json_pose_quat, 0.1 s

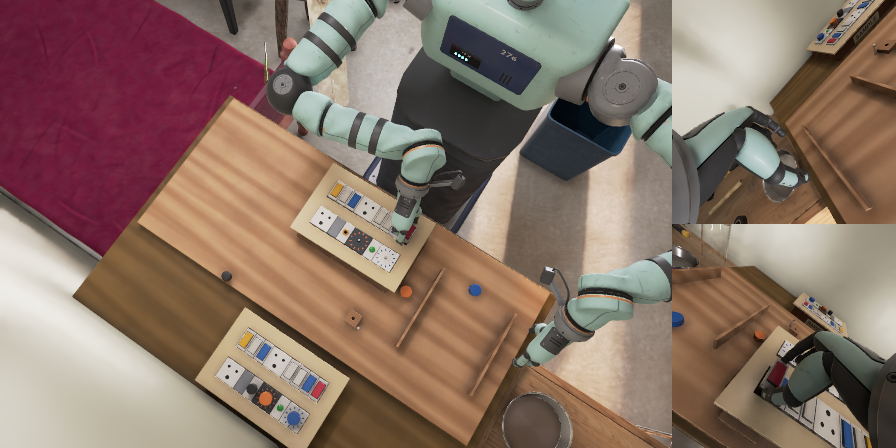R 424 53 97, 0 24 -97, 100 1 0, 26, tips 13 13 104, 12 65 105, 5 38 53. L 512 351 170, 0 0 -100, -100 1 0, 36, tips 13 -6 104, 13 -73 105, 5 -37 63. Base. Camera 708 57 1107, -20 -14 -97, -55 83 0
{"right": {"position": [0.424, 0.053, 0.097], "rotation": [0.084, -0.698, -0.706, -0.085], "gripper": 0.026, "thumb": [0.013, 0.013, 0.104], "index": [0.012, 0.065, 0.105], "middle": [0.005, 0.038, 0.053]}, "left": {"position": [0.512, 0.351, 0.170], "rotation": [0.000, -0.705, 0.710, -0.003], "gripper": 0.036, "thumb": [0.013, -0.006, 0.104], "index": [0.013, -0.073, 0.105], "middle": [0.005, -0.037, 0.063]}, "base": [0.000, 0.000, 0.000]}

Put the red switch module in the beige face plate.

{"right": {"position": [0.423, 0.053, 0.090], "rotation": [0.084, -0.698, -0.707, -0.085], "gripper": 0.011, "thumb": [0.013, 0.024, 0.102], "index": [0.014, 0.052, 0.103], "middle": [0.005, 0.037, 0.053]}, "left": {"middle": [0.005, -0.036, 0.063]}}
